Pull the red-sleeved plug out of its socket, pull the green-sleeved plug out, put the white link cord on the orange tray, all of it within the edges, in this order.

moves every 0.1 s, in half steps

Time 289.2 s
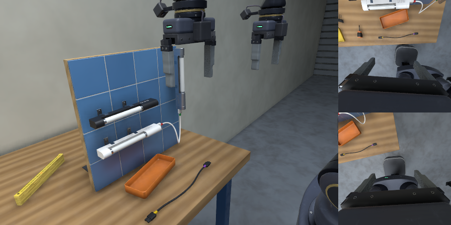C521 R571533423500600500577500564110e647481407 L508531375500600500577500564110e551484310

R502498499 L502498499500500500460
L503500501503498501460
L502506506508496504460
R504500499 L500512513516494505460
L498520520524490509460
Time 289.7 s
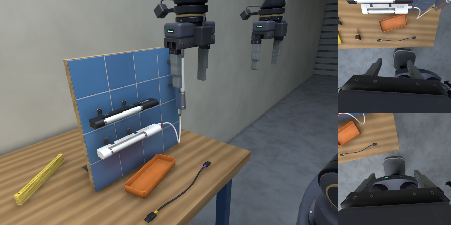C521 R571533423500600500577500564110e647481407 L507533377497600508574497567064e552484308

L495524525529486512465
L493526525531484511500
L494526527533484511500
L496526528534482508500
L496524526534482508500
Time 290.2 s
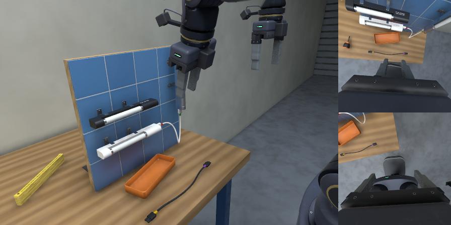C521 R571533423500600500577500564110e647481407 L505541385484592535564482575037e558484300

L494526527532482507500
L494526527533482504500
L496526526533480504500
L496526526533480504500
L496526526532480502500
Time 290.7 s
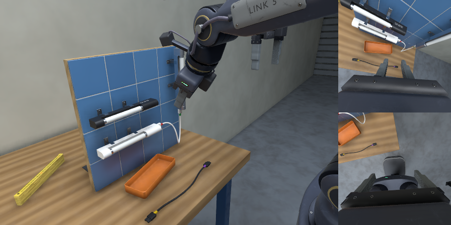C521 R571533423500600500577500564110e647481407 L503548392473579555553464577037e561485295

L494528527532480501500
L494530527532480501500
L493528525531480499500
L496528526533480498500
L496528526530482497500
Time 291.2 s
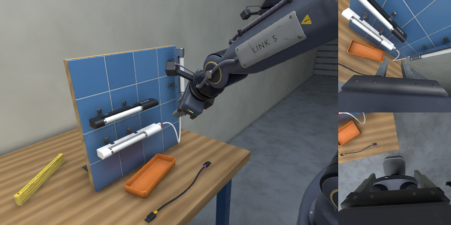C521 R571533423500600500577500564110e647481407 L501557400460558571536439570037e559484299

L497524524528484495500
L496524522526484496500
L495526523528484495500
L493530525529482493500
L495530525531482492500e436512551
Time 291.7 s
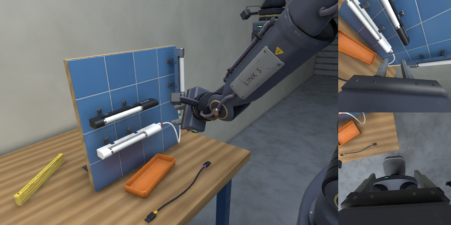C521 R571533423500600500577500564110e647481407 L499565407451541577522420556037e550484310

L495530525531482492500e427520554
L493530523533480492500e425528561
L493528525531482492500
L495530525531482492500
L495530523534482494500
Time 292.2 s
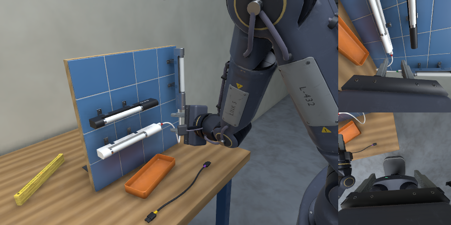C521 R571533423500600500577500564110e647481407 L497574414440522577507406532037e530492327

L494530521534482496500
L492528521532480496500
L492524521530482497500
L495520516529484499500
L497516509523486499500
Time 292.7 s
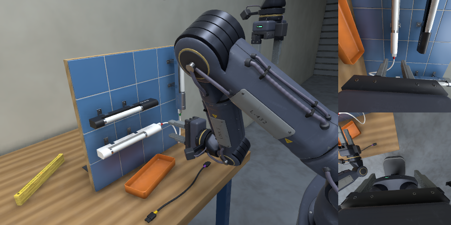C521 R571533423500600500577500564110e647481407 L494581419428503570500400505037e514510347

L500510506515492500500
L501502504506496500500
hold
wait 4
L504498499
hold
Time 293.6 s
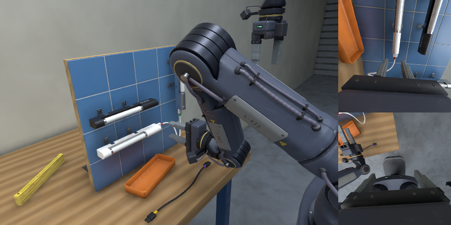C521 R571533423500600500577500564110e647481407 L494582420426500568500400500037e512514351

hold
L501498497
hold
L500498500500500500495
L494498508
L486496515
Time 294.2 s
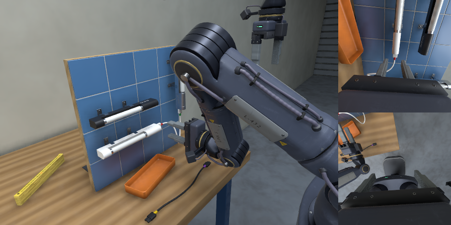C521 R571533423500600500577500564110e647481407 L493582421426500568500400500032e512514350

L474496525
L468496531
L468498531
L473498527
L483498518
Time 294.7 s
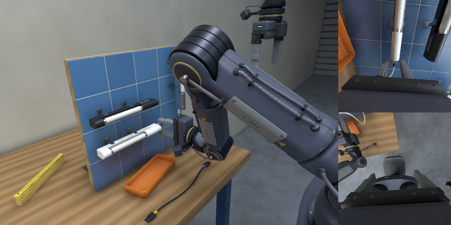C521 R571533423500600500577500564110e647481407 L485582429426500568500400500032e511515351

L490498509
hold
hold
L502498499500500500469
hold
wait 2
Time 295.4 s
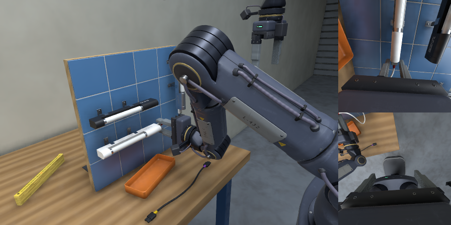C521 R571533423500600500577500564110e647481407 L483582430426500568500400500019e511515351

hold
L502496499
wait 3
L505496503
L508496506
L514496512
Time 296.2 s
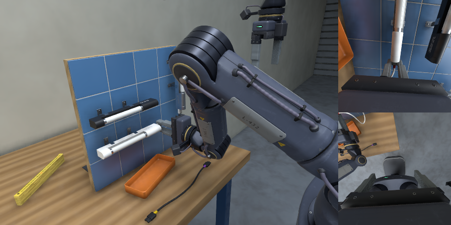C521 R571533423500600500577500564110e647481407 L483582430426501567500400500017e511515352

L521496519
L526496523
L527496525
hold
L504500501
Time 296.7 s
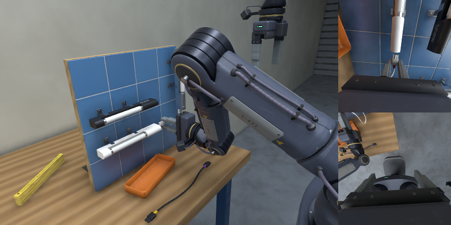C521 R571533423500600500577500564110e647481407 L487581435426500568500400500018e512516355

hold
hold
L503506497501500496500
L505514494500500487500
L505526490497498478500
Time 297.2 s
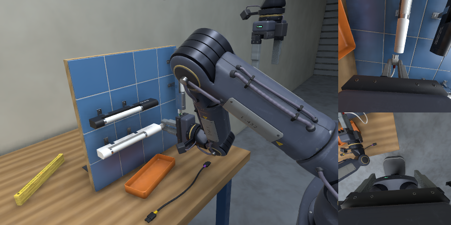C521 R571533423500600500577500564110e647481407 L488583434426503568496400500017e512517354

L505536488495496470500
L502540487496496466500
L499540484497498463500
L495538478496498461500
L494534475495496464500
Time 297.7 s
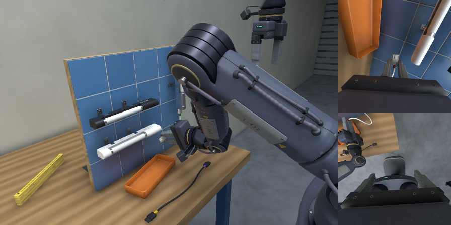C521 R571533423500600500577500564110e647481407 L487595429430532564461408503017e510515348

L492532473495496464500
L490530476496498461500
L487530473496498461500
L487530473495498464500
L488530474495496464500
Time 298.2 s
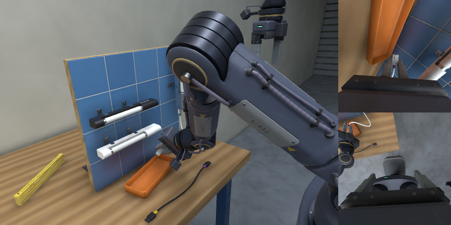C521 R571533423500600500577500564110e647481407 L483604422445557561431428505017e510511337

L490532476497496463500
L495534483497498465500
L496534487497498470500
L498526492497498478500
L501516497498498486500
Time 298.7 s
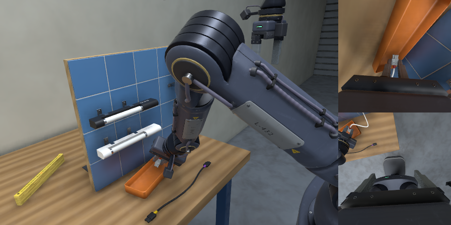C521 R571533423500600500577500564110e647481407 L482613419461572558414449504017e510511334

L502506499498500494500
hold
hold
L502498499500500500510
L502498499500500500509
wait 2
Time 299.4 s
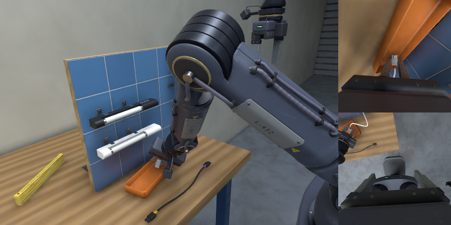C521 R571533423500600500577500564110e647481407 L482613419462573557413451505021e510511335

hold
hold
L503498497
L506490492
L511480488499500503509
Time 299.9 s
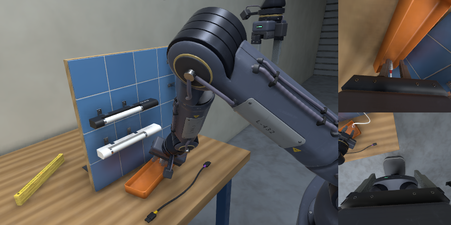C521 R571533423500600500577500564110e647481407 L482612418462573557413451505026e511510334

L519466486496504508500
L522458485490506516500
L523462493486510523500
L522474504482512531500
L518482511482512531500
